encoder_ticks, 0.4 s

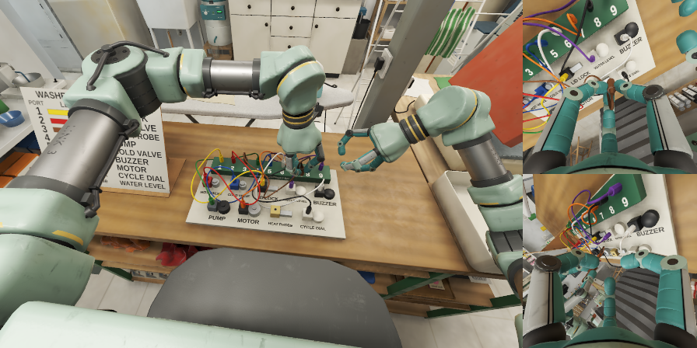R joints 50 40 -30 100 -123 113 -21, 498 -162 988, 1 68 -73, -87 -36 -34, 35, tips 0 -25 133, 22 13 132, -22 13 132. L joints 95 13 -91 99 -114 96 -33, 459 -49 993, 1 -16 -99, 0 -99 16, 6, tips 0 15 146, 9 -6 146, -5 -5 147. Torso joints 374. Base. Camera 103 7 1403, 62 7 -78, 12 -99 0
2612,2505,1702,3185,653,3334,1806,35,0,-25,133,22,13,132,-22,13,132,3128,2190,1013,3169,749,3136,1675,6,0,15,146,9,-6,146,-5,-5,147,374,0,0,2048

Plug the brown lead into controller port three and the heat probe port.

2813,2598,1501,3181,555,3480,1747,35,0,-25,132,22,13,132,-22,13,132,3120,2215,937,3302,697,3171,1760,25,0,-8,132,-20,12,122,23,13,120,374,0,0,2048
